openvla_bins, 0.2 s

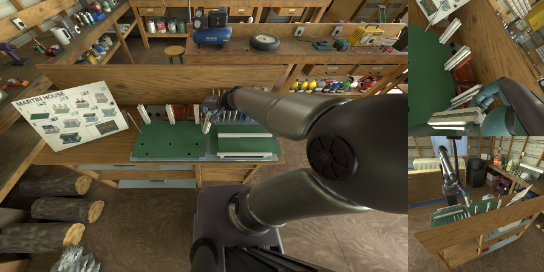R 28 -101 660, 2 39 92, -74 -61 28, 20, tips 15 29 124, 24 64 125, 6 63 126, -10 42 56, -22 41 51. Base. Head 0 56. Camera 724, 0 -56 -83

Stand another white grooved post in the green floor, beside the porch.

91 138 122 127 114 114 13 128 128 128 128 128 128 128 128 128 128 128 128 128 128 128 128 128 128 128 128
